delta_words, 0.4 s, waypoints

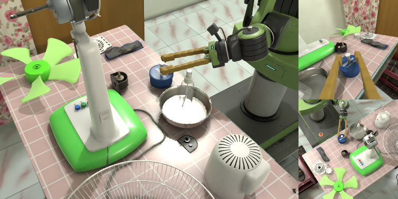R 50 571 701, -93 35 9, 9 -4 100, 40. Camera 643, 0 72 69, 100 0 0

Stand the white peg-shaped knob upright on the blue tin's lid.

R right 41 up 43 tipnear 2 ccw 5 tipright 10
